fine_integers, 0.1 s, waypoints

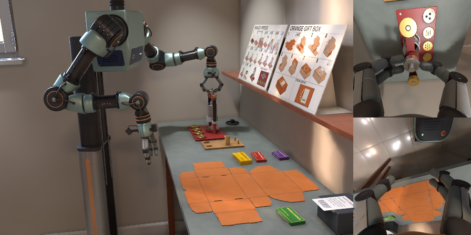R 216 -248 128, 14 0 -99, 0 100 0, 74, tips 0 -46 145, 12 45 147, -12 45 147. L 436 492 247, -1 0 -100, -99 -12 1, 28, tips 0 23 129, 12 -22 130, -12 -22 131. Base. Camera 513 -1608 645, -13 96 -25, 99 13 -4
21578,-24847,12764,22,30029,25,7391,0,-4606,14519,1151,4500,14675,-1151,4492,14666,43616,49156,24721,23476,-20746,-48,2826,0,2306,12905,1152,-2210,13047,-1151,-2248,13086,0,0,0

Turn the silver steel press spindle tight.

21582,-24872,12824,124,30006,28,7439,0,-4628,14518,1152,4533,14675,-1152,4517,14668,43634,49051,24687,29117,-11626,-57,2794,0,2268,12915,1151,-2209,13037,-1151,-2266,13087,3,-18,0
